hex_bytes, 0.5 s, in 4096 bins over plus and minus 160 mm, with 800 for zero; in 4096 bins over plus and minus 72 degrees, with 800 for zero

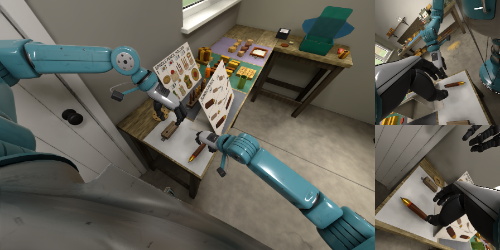R 79 531 286, 3 97 23, -72 -14 68, 39, tips 15 19 124, 24 74 126, 7 74 125. L -62 378 310, 0 100 0, -97 0 24, 40, tips 15 -19 124, 24 -74 125, 6 -74 125. Base. Head 25 53. Camera 667, 0 80 60, 100 0 0

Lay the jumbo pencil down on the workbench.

7C772B69180080080097C800800800800800800800800800800800800800800800972800800800800800800800800800800800800800800
